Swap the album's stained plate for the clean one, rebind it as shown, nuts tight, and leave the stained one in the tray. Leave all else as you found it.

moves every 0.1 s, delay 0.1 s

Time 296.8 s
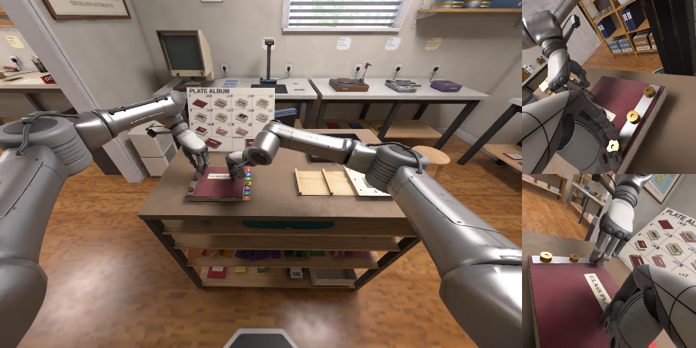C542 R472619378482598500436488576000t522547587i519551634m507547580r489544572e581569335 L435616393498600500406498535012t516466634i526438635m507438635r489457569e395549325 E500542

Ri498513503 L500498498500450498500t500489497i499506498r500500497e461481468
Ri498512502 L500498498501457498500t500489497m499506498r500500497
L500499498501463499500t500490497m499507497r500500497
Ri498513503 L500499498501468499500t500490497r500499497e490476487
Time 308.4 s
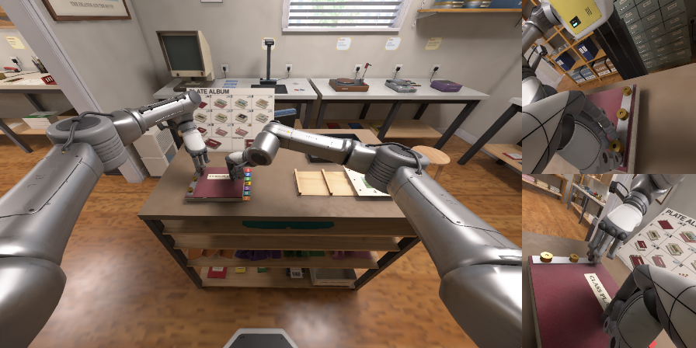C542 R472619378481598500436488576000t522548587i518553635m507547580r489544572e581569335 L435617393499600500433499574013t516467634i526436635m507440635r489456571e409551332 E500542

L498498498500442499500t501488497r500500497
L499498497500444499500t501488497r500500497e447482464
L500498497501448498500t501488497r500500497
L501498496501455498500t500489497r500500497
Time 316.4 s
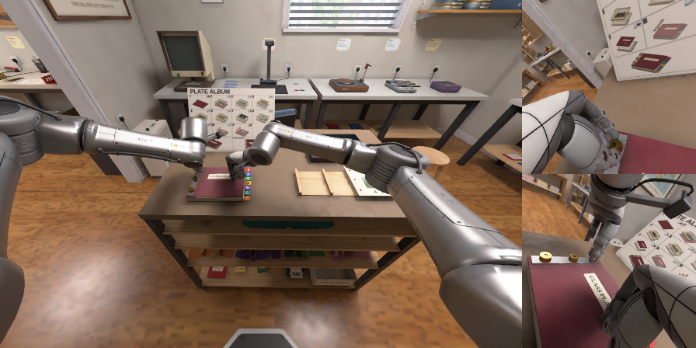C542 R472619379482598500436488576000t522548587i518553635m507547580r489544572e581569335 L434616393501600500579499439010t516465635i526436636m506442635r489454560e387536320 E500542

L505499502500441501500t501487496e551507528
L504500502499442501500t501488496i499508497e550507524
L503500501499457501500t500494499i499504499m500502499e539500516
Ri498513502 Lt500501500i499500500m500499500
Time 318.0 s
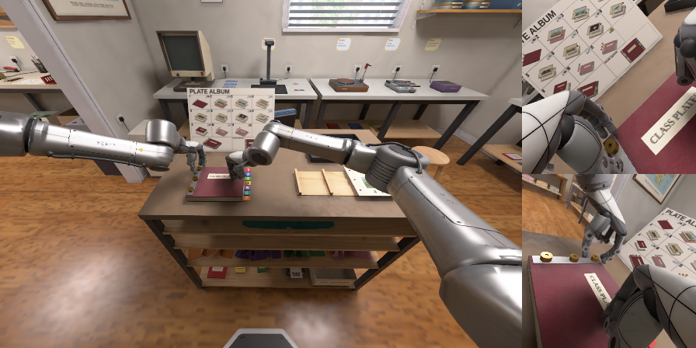C542 R472619379482598500436488576000t522548587i518554635m507547580r489544572e581569335 L435616392498600499483499402036t514475635i526424636m507421635r489456570e376528308 E500542

L500498502500526498500m500501500r500500501e516475506
L499498501500522499500e520475509
L499498502500521500500e512491508
L500500501500523500500e496519504
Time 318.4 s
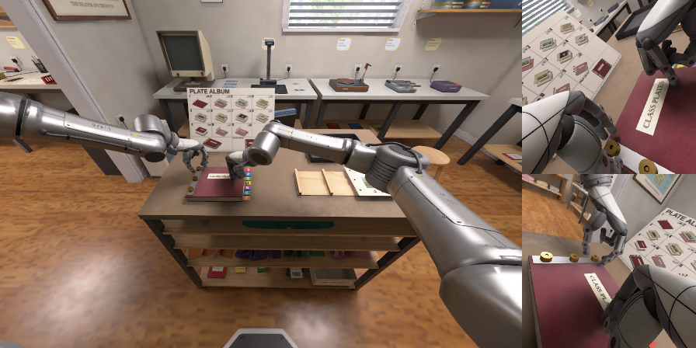C542 R472619379482598500436488576000t522548587i518554635m507547580r489544572e581569335 L434615393500600500439500421034t514474635i526424636m507424635r489457571e379519308 E500542

L501500499499528500500
L500500498499534500500
L500499499499540500500
L501500499499547500500t501497500i500503500m500503500
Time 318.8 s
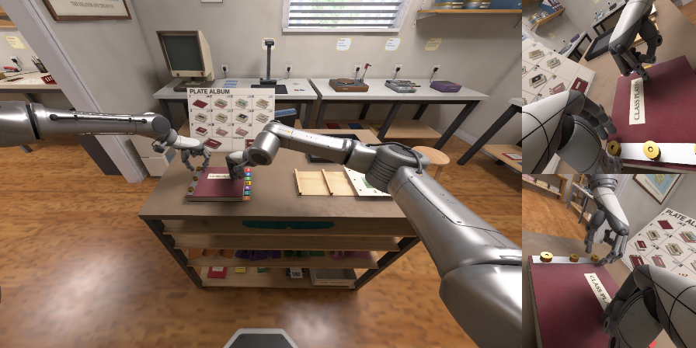C542 R472619379482598500436488576000t522548587i518554635m507547580r489544572e581569335 L434615393499600500415500447034t514474635i526424636m507424635r489456571e376531309 E500542

L501500499499554500500t501494500i500505500m500505500
L501501499499559500500i500505500m500505500e547531539
L501503499499561501500t501495500i500506500m500505500
L501503499499562501500t501495500i500506500m500505500e571518542
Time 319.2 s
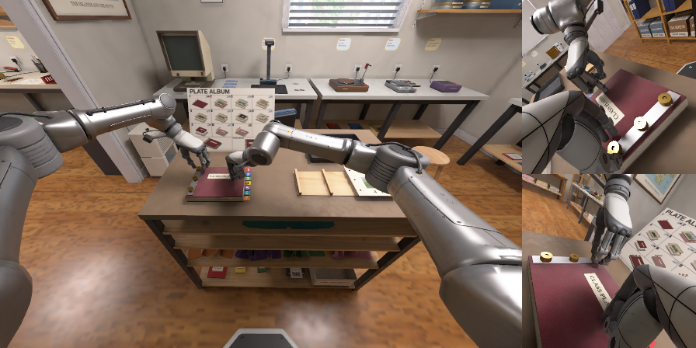C542 R472619379482598500436488576000t522548587i518553635m507547580r489544572e581569335 L434616393501600501404500528024t515469635i526429636m507429635r489456571e386546320 E500542

L501503499499562502500t500500499i500506500m500505500
L501501499499554502500t500501500i500506500m500505500
L501501498498533503500i500506500m500505500
Li500506500m500505500
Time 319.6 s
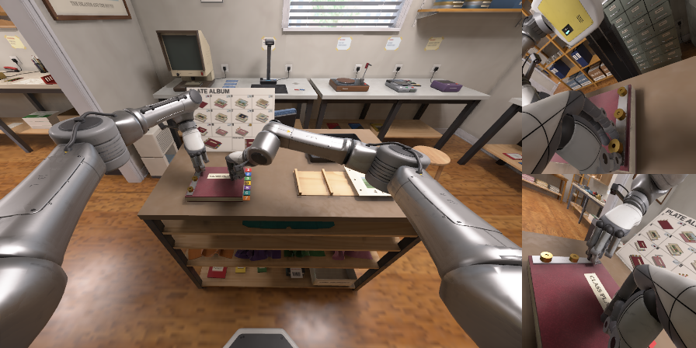C542 R472619378482598500436488576000t522548587i518554635m507547580r489544572e581569335 L435616393503600501454501589017t515469634i526436636m507435635r489456571e410551333 E500542

Li500501500m500505500
Li499500499m500505500
L499500499m500505500
Lt501495499i499505499m500501499
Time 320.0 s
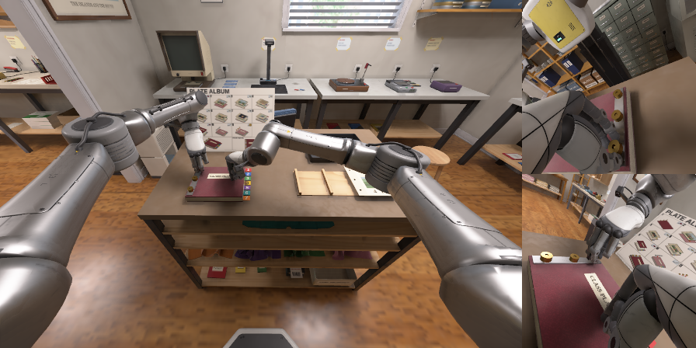C542 R472619379482598500436488576000t522548587i518554635m507547580r489544572e581569335 L435616393500600500457500590015t515470635i526437636m507440636r489456571e415552334 E500542

L498500500t501491498i499507499m500503498r500500499
L498501500t501487497i499509498m499505497r500500497
Lt501487497m499507497
Lt501489497i498510497r500500497
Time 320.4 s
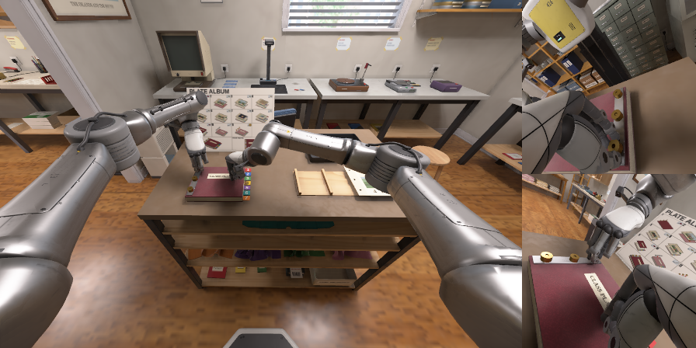C542 R472619379482598500436488576000t522548587i518554635m507547580r489544572e581569335 L434616393500600500457500590012t516467634i526438636m507440636r489456569e415552334 E500542

Lt501489497m500506497r500500497
Lt501489497r500500497
L498500499500486500500t501489497i498510496r500500497e492497498
L498500500501463500500t501489497r500499497
L497500500501447500500t501488497r500499497
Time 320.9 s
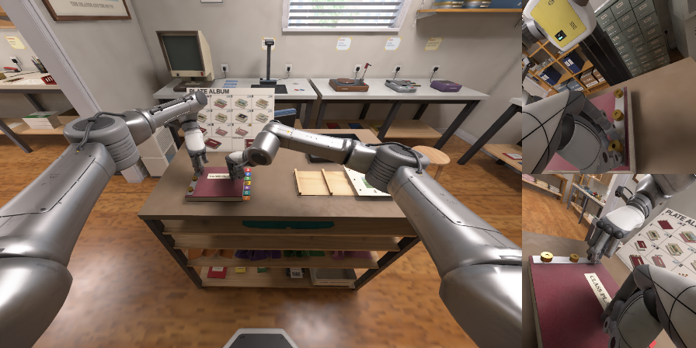C542 R472619379481598500436488576000t522548587i518554635m507547580r489544572e581569335 L434616393500600500451500587011t516467634i526438636m507441635r489456565e413551334 E500542

Ri498512502 L496499499500441499500t501489497m500504498r500499497e437492471
L497499499500441499500t501489497e441485467
L497499498500444499500t501489497r500499498
L498499497501450498500t501489497
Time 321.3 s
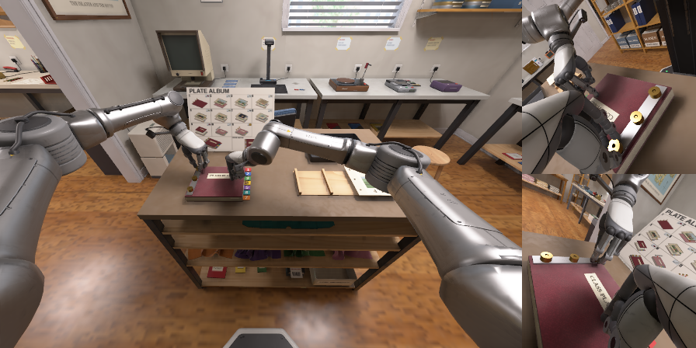C542 R472618378482598500436488576000t522548587i518554635m507547580r489544572e581569335 L434616393498600500404498528011t516467634i527438636m507440635r489455562e390546323 E500542

L499499497501456498500t501489497r499498499e470480474
L499499497500462499500t501489497
L500500497500467499500t501489497
L500500497501470500500t501489497e497472491
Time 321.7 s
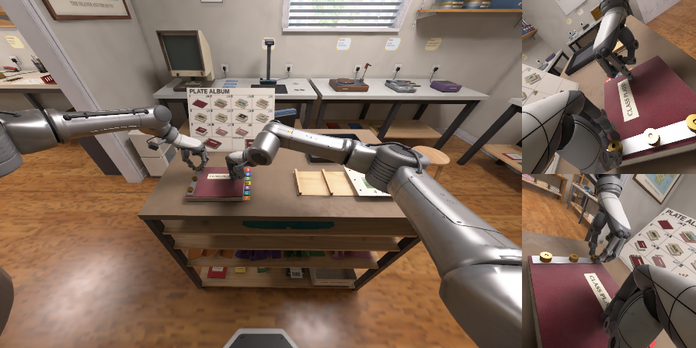C542 R472619378482598500436488576000t522548587i518554635m507547580r489544572e581569335 L434616394499600499406499465012t516467634i527438636m507440635r489453560e377538312 E500542

L500500497501471500500t501488497
L500499497500472500500t501489497
L501499497500474499500t501489497e505480498
L502500496500474499500t501489497i497511496e493504495
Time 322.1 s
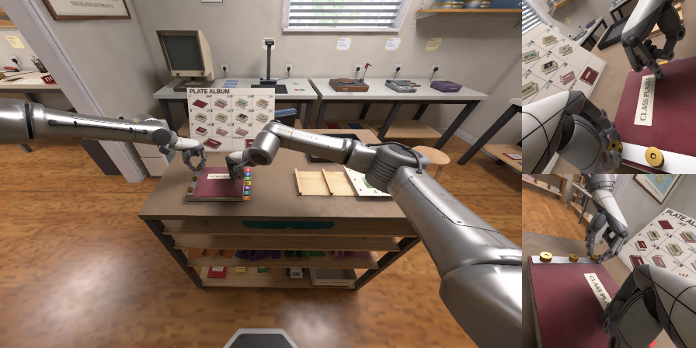C542 R472619379482598500436488576000t522548587i518554635m507547580r489544572e581569335 L434616394499600500429499430011t516467634i527438636m507440635r488453560e378525309 E500542

L502500496500469500500t501489497e484526493
L502500496500461500500t501489497m499504498e488530497
L503500497501452500500t501489497
L503500498501446500500t501489497m500505498
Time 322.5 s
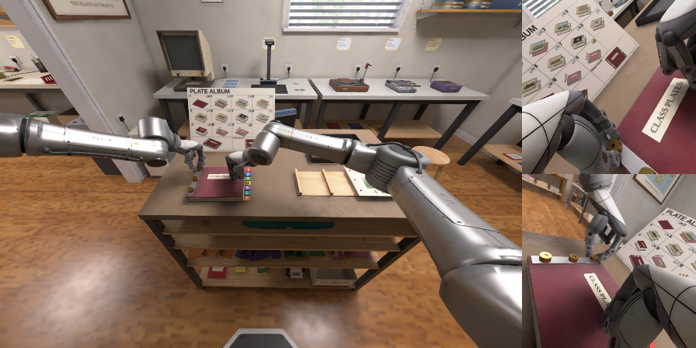C542 R472619379482598500436488576000t522548587i518553635m507547580r489544572e582569335 L434616393499600499466498406012t516466634i526438636m507440635r488453560e374530306 E500542

L504500498501443500500t500489497e523512525
L504500499501442500500t500489497e534506532
L504500499500442501500t500489497e540505534
L505500500500441501500t500489497m499504499e546507535
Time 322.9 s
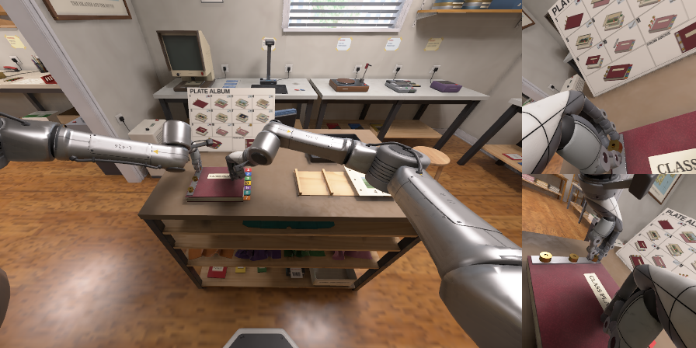C542 R472619379482598500436488576000t522548587i518553635m507547580r489544572e582569335 L433617393501600500544500410012t516467634i526438636m507440635r488453560e380536314 E500542

Ri498513502 L505500500499441501500t501488497e550504533
L505500500499441501500t501488497e552502530
L504500501499441501500t501488497m500503499
L504500501499444502500t500490498i498508497e549505522
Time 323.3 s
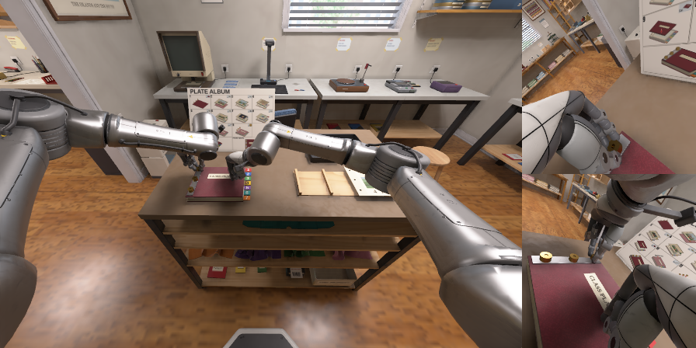C542 R472619379482598501436488576000t522548587i518554635m507547580r489544572e581569335 L433616393501600500596499473012t516467634i526439636m506441636r488453560e398537326 E500542

L504500501499464501500t500496499i499503499m500501499e536500515
L504500501500490501500t500501500i500499500m500499500e517496506
L501500501500521500500
L501499501500545500500t500502500
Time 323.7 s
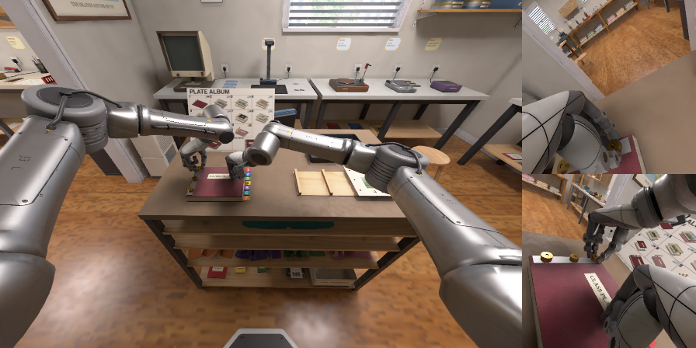C542 R472619379482598500436488576000t522548587i518554635m507547580r489544572e581569335 L434616393500600500597500523013t516467634i526436636m506439636r488453560e409537332 E500542

L501499500500558500500t500502500i500501499m500500499
L501499500501561500500t499503500i500499499m500499499e457490476
L501500499501562499500t499506500i499494499m500493499r500501503
Ri498512502 L501499499500562499500t499508500i499488499m500486499r500501505e455494469
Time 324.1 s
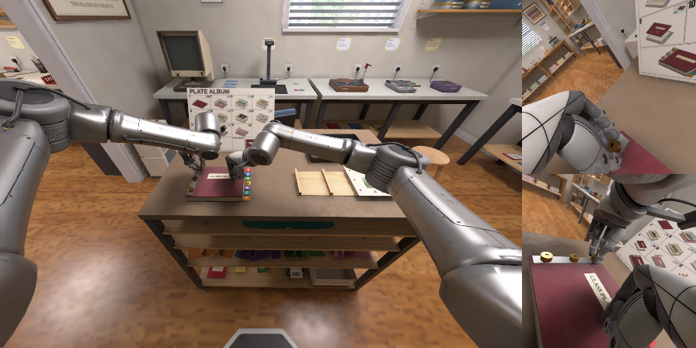C542 R472619379482598500436488576000t522548587i518554635m507547580r489544572e581569335 L434616393499600499588501452017t515469634i526435636m506437636r488453560e396533324 E500542

L500500499500561499500m500484499r500501506
L500500499500561498500t500503500i500494500m500491500r501501506
L499500499500559498500t500499500m501499501r501501505e471497473
L499498499500557498500r501502504
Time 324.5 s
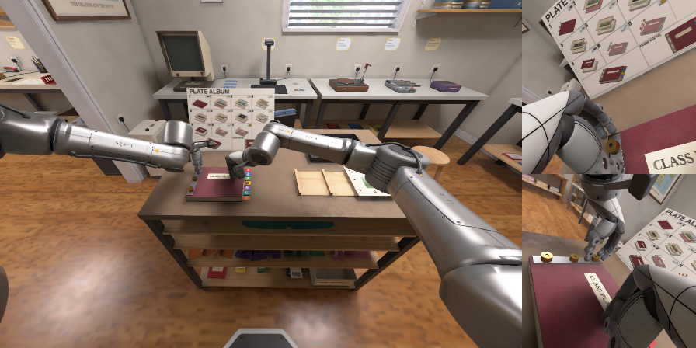C542 R472619379482598500436488576000t522548587i518554635m507547580r489544572e581569335 L434616393498600499518499402038t514477634i525424635m506421635r489455567e379531312 E500542

Ri498511502 L500498500500546498500t500498500m500503500e499481493
L500498501500532498500r500501502
L500498501500523498500e518473507
L499498501500521499500e519478509
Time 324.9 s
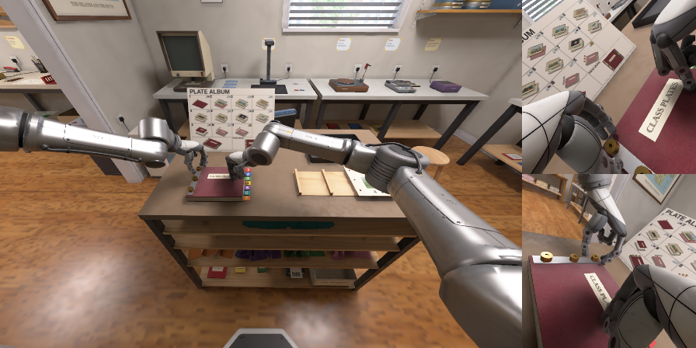C542 R472619379482598500436488576000t522548587i518554635m507547580r489544572e581569335 L434616393499600500453499412035t514475634i526424635m507424635r490456571e377524307 E500542

L498498502500520500500e508498506
L500500500500524500500
L501500498499529500500
L501499498499534500500
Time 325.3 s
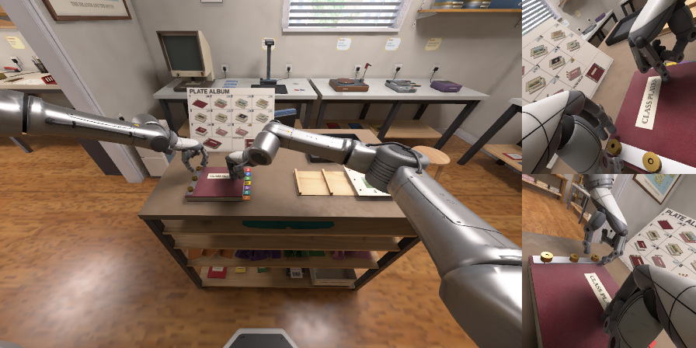C542 R472619379482598501436488576000t522548587i518554635m507547580r489544572e581569335 L433616394499600500429500430034t514475634i526424635m506424635r489457572e378523309 E500542

L501499499499540500500e505540515
L501500499499547500500t501497500i500502500m500503500
L501500500499554500500t501495500i500504500m500505500
L501502499499559500500t501495500i500504500e549532541
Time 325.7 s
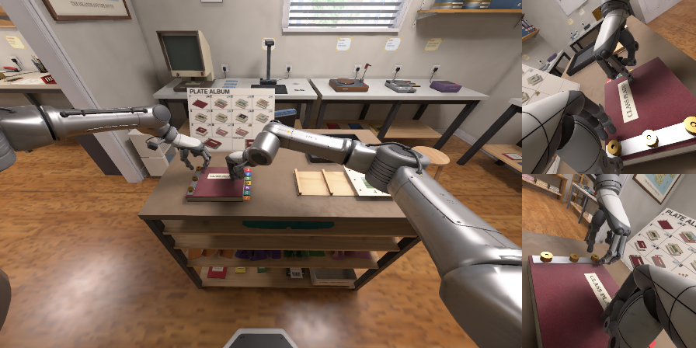C542 R472619379482598501436488576000t522548587i518554635m507547580r489544572e581569335 L434616393499600501402500478033t514474634i526424635m506425635r489457572e379539313 E500542

L501503499499562500500t501495500i500505500m500505500
L501502499499562501500t501496500i500505500m500505500e572519542
L501503498499562502500t501496500i500505500m500505500
L501501498499552503500t501496500i500505500m500505500
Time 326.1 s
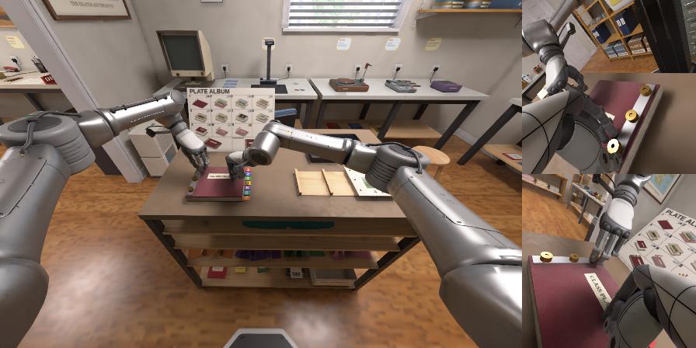C542 R472619379482598500436488576000t522548587i518554635m507547580r489544572e581569335 L434616393502600502420500560021t515468634i526430635m506431635r489457572e399549328 E500542

L500501498498530503500t500501500i500505500m500505500
Lt500501500i500505500m500505500
L499500498499502502500i500501500m500505500
L499500498m500505500
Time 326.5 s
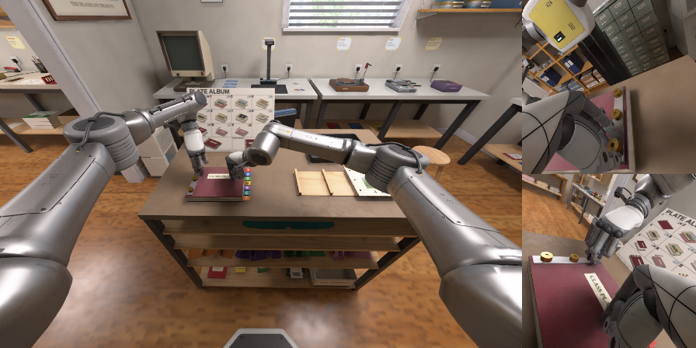C542 R472619379482598500436488576000t522548587i518554635m507547580r489544572e581569335 L434617393501600500457501590015t516468635i526435636m506437636r489457572e415552334 E500542

Lt501495499i499503499m500502499r500500499
Lt501490498i499505499m500503498r500500497
L499500499500491501500t501489497i499506498m500504497
L499499499500470501500t501492498m500503498r500500497e474496492
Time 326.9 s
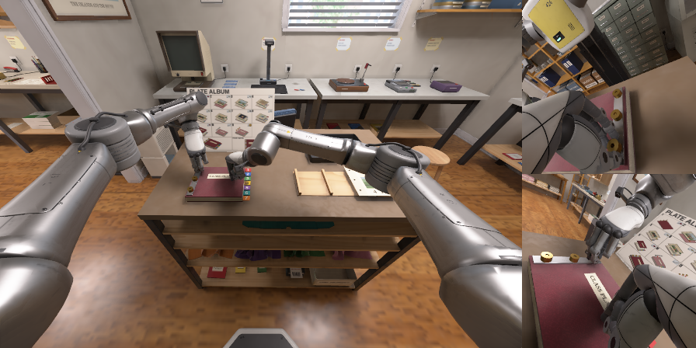C542 R472619379482598500436488576000t522548587i518554635m507547580r489544572e581569335 L434617393500600500457500590013t516467634i526436636m507439636r489456571e416552334 E500542

L498499499500451500500t500492498m500504498r500500497
Re498504500 L497498499500442499500t500491497r500500497e439488473
L498498498501441499500t501489497i499506498m500505498r500500497
L498498498501443499500t501489497r500500497e444482465
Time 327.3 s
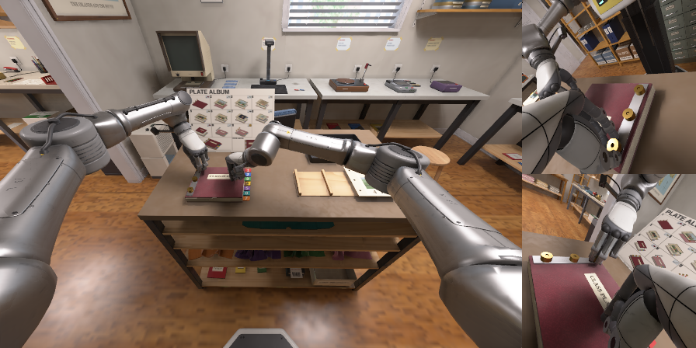C542 R472619378482598500436488576000t522548587i518554635m507547580r489544572e581569335 L434617393499600500415499552012t516466634i526436635m507439635r490456567e398549327 E500542

L499498498500448499500t500489497r500499497
L499498497500454498500t500489497r500499497e469478474
L500498497501461499500t500490497
L500498497501466499500t500490497r500499498
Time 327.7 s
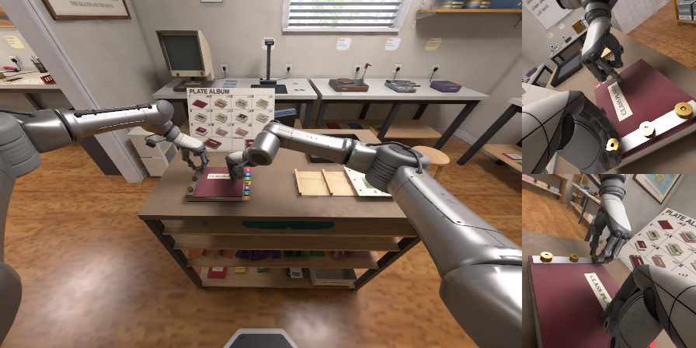C542 R472619378482598500436488576000t522548587i518554635m507547580r489544572e581569335 L434617393499600499402499481012t516465634i526436635m507438635r489456563e380540314 E500542

L500498498501469499500t500490497
L501499498501471500500t500490497r499499499e503469494
L501499498501473500500t500490497r499499499
L501498498501475500500t500490497
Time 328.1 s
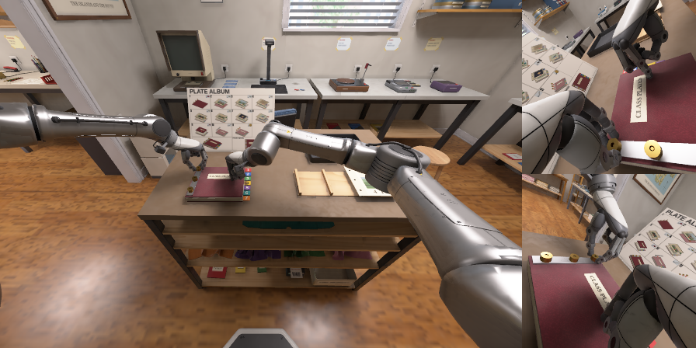C542 R472619379482598500436488576000t522548587i518554635m507547580r489544572e581569335 L434617394499600499420499439012t516465634i526436635m507438635r489455561e377529309 E500542

L501499497500477500500t500490497e507482500
L502499496499474500500t500490497e489512494
L502500497500466499500t500490497e479532492
L501499498501457499500t500490497m499506497
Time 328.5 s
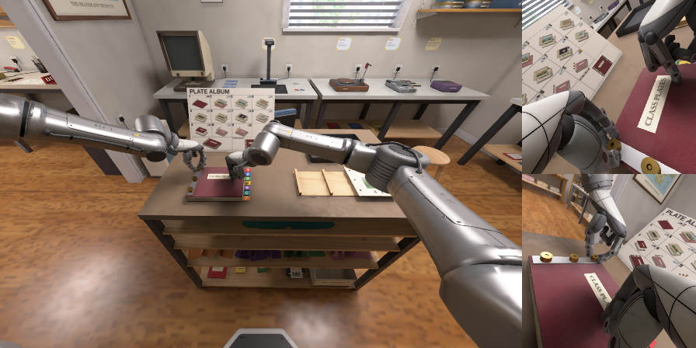C542 R472619378482598500436488576000t522548587i518554635m507547580r489544572e581569335 L433617393499600498447498416012t516465634i526436635m507438636r489454560e378522308 E500542

L502499498502450500500t500491498
L503499499501445500500t500491498e514515518
L503499499501443500500t500491498i498508498
L503499500500442501500t500490497e538504533
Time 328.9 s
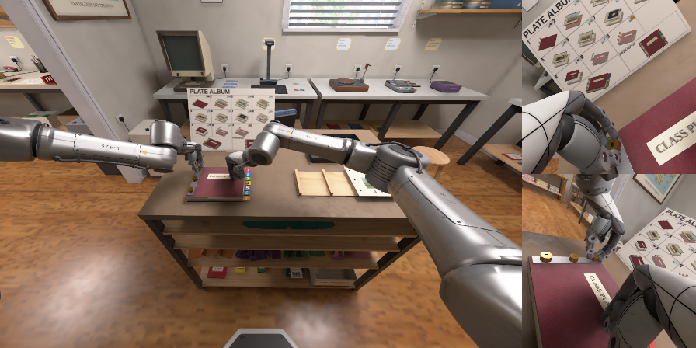C542 R472619379482598501436488576000t522548587i518554635m507547580r489544572e581569335 L433617393501600499512499401012t516465634i526436635m506438635r488454560e377532310 E500542

L503499500500441501500t500490497i499507498
L503499500500441502500t500489497e549503534
L502499499499441502500t500489497i499506498m500504498e552503532
L502498500499441502500t500489497e552503528
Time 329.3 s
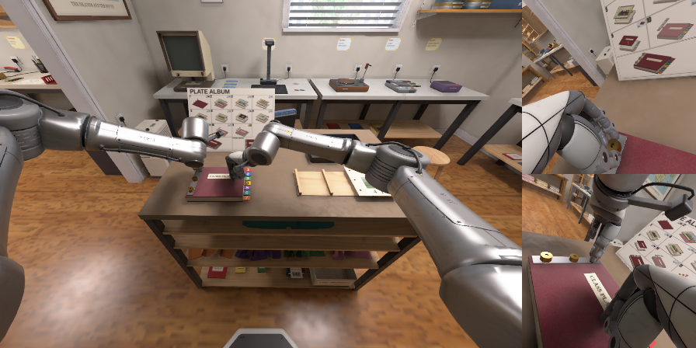C542 R472619379482598501436488576000t522548587i518554635m507547580r489544572e581569335 L433617393501600500581499442012t516466634i526437635m506439635r488454560e391534322 E500542

L502498501499441501500t500489497
L502498500499449501500t500489497
L502498500499471501500t500489497m500504499
Lt500489497
